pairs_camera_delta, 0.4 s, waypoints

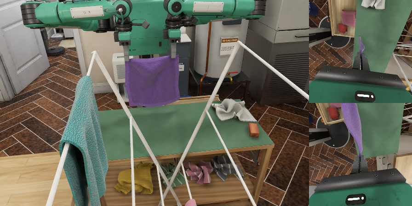R -121 -198 1084, 2 85 52, 8 52 -85, 4. L 84 -213 1095, 4 85 53, 5 53 -85, 4. Base. Camera 1531, -4 -85 -53

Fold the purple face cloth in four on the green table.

R: position x=+1 y=-1 z=+1 rotation rx=+0.1 ry=+0.0 rz=+0.0 grip=-4 | L: position x=+0 y=-1 z=+1 grip=-4 | base forward=+0 left=+0 turn_left=+0.0
